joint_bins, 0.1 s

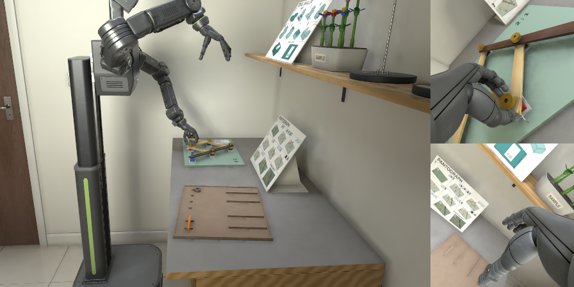R joints -24 106 55 115 -85 81 -142, 450 -331 580, 0 0 -100, 100 0 0, 81, tips 13 -10 103, 18 89 104, 3 90 105, -11 90 102, -24 88 86. L joints 58 60 -118 110 -6 -46 106, 393 259 62, 0 0 -100, -100 5 0, 31, tips 13 -18 104, 20 -62 105, 5 -62 105, -8 -34 55, -18 -33 50. Torso joints 914. Base. Camera 304 -1621 657, 12 95 -30, 99 -11 3

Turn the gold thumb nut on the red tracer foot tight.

128 128 128 128 128 128 128 255 128 128 128 128 128 128 128 128 128 128 128 128 128 128 128 128 128 128 128 128 128 128 96 128 127 128 128 129 128 128 130 128 128 128 128 128 128 128 128 128 128 128
